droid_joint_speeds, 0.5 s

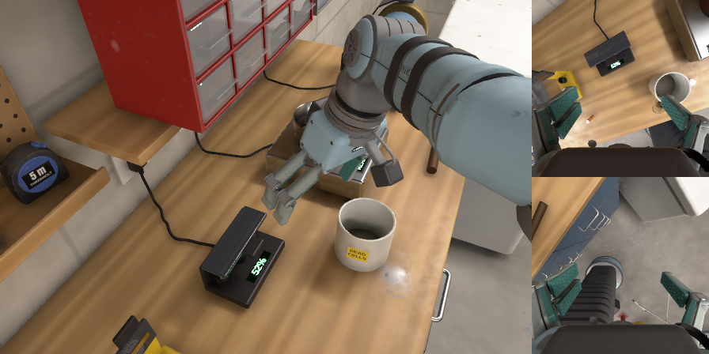R joints 70 0 45 0 -115 0, 553 -211 246, 0 0 -100, 0 -100 0, 120. L joints -11 97 98 80 -70 31, 355 549 239, 19 22 -96, 33 -93 -14, 120. Torso joints 488. Camera -6 710 653, 69 -19 -70, -31 -95 -5

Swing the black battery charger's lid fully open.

[0.00, 0.00, 0.00, 0.00, 0.00, 0.00, 0.00, -0.13, -0.88, -0.01, -1.53, 0.34, 0.91, 0.00, 0.000]
